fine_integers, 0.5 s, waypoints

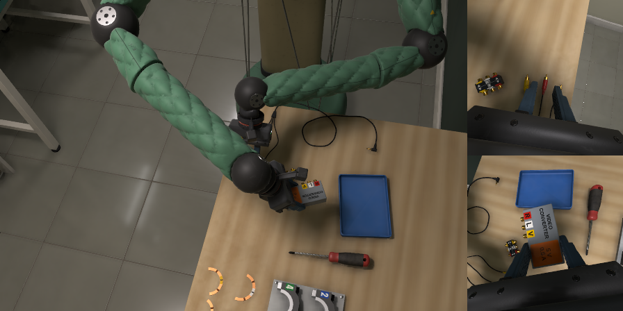R 897 2 125, -13 48 -86, 96 26 0, 52. L 770 -126 63, 49 -8 -87, -16 -99 0, 28. Camera 1416 -23 1264, -49 -11 -87, -5 99 -9
89732,226,12539,-16307,-21389,-4408,5156,77032,-12604,6336,29867,-2492,8031,2821

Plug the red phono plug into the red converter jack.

89857,374,12405,-16311,-21376,-4405,4155,77066,-12579,6293,29871,-2490,8008,2821
